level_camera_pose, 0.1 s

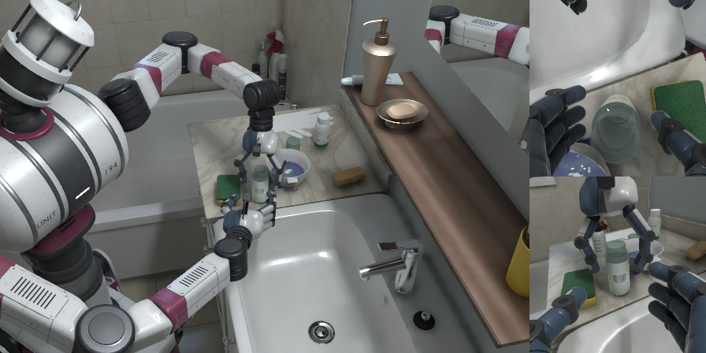R -20 977 955, 17 23 96, 98 0 -18, 65, tips 0 -42 145, 23 40 146, 0 40 146, -23 40 146. L -2 1007 1065, -1 95 -31, -98 5 20, 68, tips 0 43 145, 23 -41 146, 0 -42 147, -23 -42 147. Camera 1084, 1 68 73, 100 -1 0
R495744489517523596598500482065t500500500i500500500m500500500r500500500 L500752516499595469402505520068t500500500i500500500m500500500r500500500

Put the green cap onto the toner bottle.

Ri500501500m500501500r500501500 L500751516498595469402504519067i500499500r500499500
